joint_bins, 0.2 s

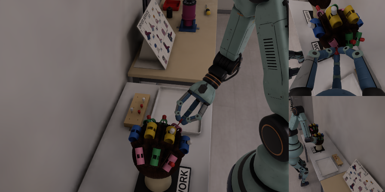R joints 61 20 139 61 66 -67, 271 -128 222, 52 63 -58, 73 -68 -9, 7, tips 0 -12 145, 10 5 146, -10 5 145. Torso joints 307. Base. Camera 223 492 867, 21 -73 -65, -97 -23 -5

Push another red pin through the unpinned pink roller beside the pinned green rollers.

125 130 129 132 126 125 12 128 128 128 127 128 127 128 128 128 128 128 128 128
